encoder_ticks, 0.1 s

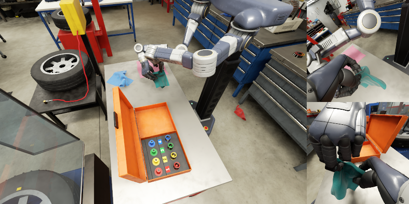R joints -34 47 61 62 9 -113 -54, 458 0 134, -58 30 -76, 46 89 0, 0, tips 15 36 126, 25 50 126, 7 51 127, -10 43 56, -22 41 51. L joints 24 89 -103 78 -50 68 114, 419 19 206, -17 7 -98, 35 94 0, 0, tips 13 -43 123, 23 -57 125, 7 -58 125, -10 -43 56, -22 -42 51. Torso joints 681. Base. Camera 670 765 817, -16 -62 -77, -97 26 -1
1656,2587,2743,2748,2148,768,1430,0,15,36,126,25,50,126,7,51,127,-10,43,56,-22,41,51,2326,3057,871,2932,1484,2817,3344,0,13,-43,123,23,-57,125,7,-58,125,-10,-43,56,-22,-42,51,681,0,0,2048

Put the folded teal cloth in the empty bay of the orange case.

1666,2606,2700,2730,2132,772,1391,0,18,70,111,19,34,118,4,35,117,-10,43,56,-21,41,51,2355,3062,867,2973,1469,2766,3372,0,19,-66,112,21,-46,120,6,-45,118,-10,-43,55,-22,-42,51,681,0,0,2048
